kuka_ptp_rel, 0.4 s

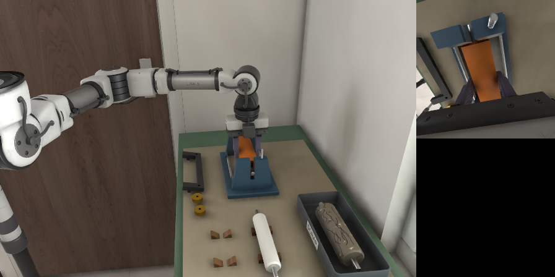R joints -61 86 88 91 -86 -92 73, 777 150 81, 1 1 -100, 97 -23 1, 47. Torso joints 636. Base. Camera 463 -614 583, 22 85 -48, 96 -28 -5

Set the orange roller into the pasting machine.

PTP_REL {A1 0.04, A2 -1.40, A3 1.00, A4 -0.32, A5 1.42, A6 1.00, A7 0.23}
GRIP(36.9)
